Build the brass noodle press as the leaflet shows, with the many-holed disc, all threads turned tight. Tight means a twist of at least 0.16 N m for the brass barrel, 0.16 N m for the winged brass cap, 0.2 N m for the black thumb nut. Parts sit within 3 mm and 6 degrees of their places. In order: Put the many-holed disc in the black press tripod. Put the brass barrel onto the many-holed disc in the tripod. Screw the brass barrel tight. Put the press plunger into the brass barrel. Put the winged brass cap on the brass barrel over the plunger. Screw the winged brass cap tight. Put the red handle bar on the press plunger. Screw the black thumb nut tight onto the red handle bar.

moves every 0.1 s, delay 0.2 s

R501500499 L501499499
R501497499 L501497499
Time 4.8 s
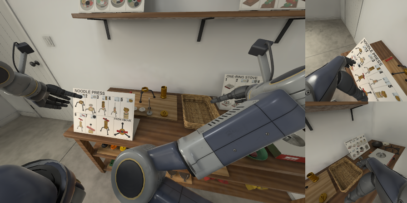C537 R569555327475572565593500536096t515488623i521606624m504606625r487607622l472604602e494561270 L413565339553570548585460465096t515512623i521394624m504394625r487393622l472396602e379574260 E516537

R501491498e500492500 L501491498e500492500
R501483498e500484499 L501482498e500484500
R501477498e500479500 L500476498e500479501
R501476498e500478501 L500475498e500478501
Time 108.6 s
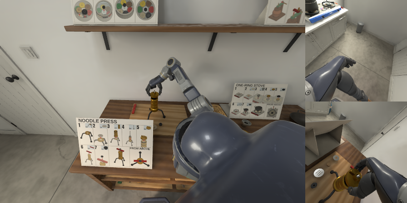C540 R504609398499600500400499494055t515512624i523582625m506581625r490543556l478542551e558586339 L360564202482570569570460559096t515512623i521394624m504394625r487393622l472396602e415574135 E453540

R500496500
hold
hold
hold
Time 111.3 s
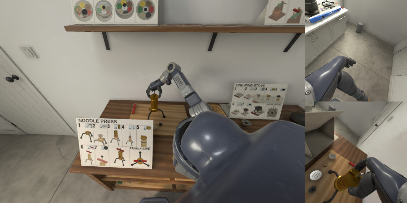C540 R504615399499600500401499511055t515512624i523582625m506581625r490543556l478542551e561592335 L360564202482570569570460559096t515512623i521394624m504394625r487393622l472396602e415574135 E453540

R500501499
hold
hold
R501500500500508499500e506501496
R501500501500516499500
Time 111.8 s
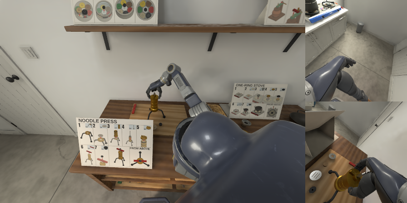C540 R504616399499600500401499511055t515512624i523582625m507581625r490543556l478542551e560593335 L360565202482570569570460559096t515512623i521394624m504394625r487393622l472396602e415574135 E453540

R500500500500519499500
R499500499500520499500
R499501499500520499500
R500501498500519499500
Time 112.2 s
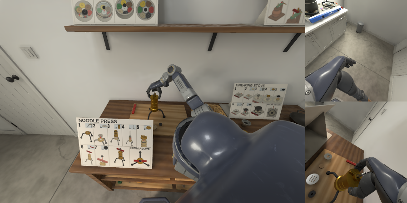C540 R504616399499600500405499530055t515512624i523581625m507581625r490543556l478542551e563595332 L360565202482570569570460559096t515512623i521394624m504394625r487393622l472396602e415574135 E453540

R501500498500519500500t502532493i499486498
R502500498500519500500e506504493
R502500498500519499500
R502500499500519499500
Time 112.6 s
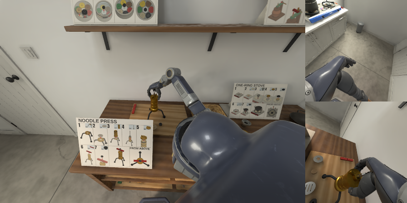C540 R504616398499600501418499557055t514512624i523581625m507581625r490543556l478542551e565599328 L360565202482570569570460559096t515512623i521394624m504394625r487393622l472396602e415574135 E453540

R502500500499519499500t504531493i498485498
R501500501499519499500
R500500500500520499500
R500500499500521500500
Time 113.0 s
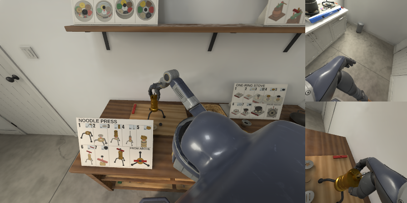C540 R504616398499600501437499578055t514512624i524582625m507581625r490543556l478542551e567600326 L360565202482570569570460559096t515512623i521394624m504394625r487393622l472396602e415574135 E453540

R500500499499527500500e494499505
R500501499499535500500
R500500499499539499500
R500500499499540500500e479494517
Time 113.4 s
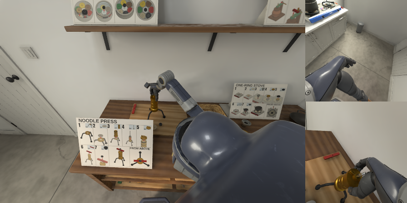C540 R504616398500600501468499595055t515512624i524582625m507581625r490543556l478542551e565601327 L360565202482570569570460559096t515512623i521394624m504394625r487393622l472396602e415574135 E453540

R500501499499540500500
R500501499499538500500
R500500499499532500500
R500500499499524500500
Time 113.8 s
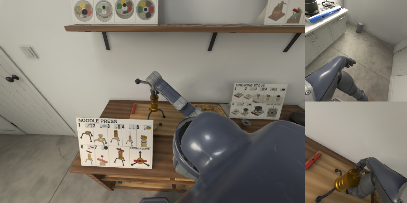C540 R504616398500600502527498596055t515512624i524582625m507581625r490543556l478542551e556600333 L360564202482570569570460559096t515512623i521394624m504394625r487393622l472396602e415574135 E453540

R500500499499513500500
R500500499499504500500
Rt504530494
hold
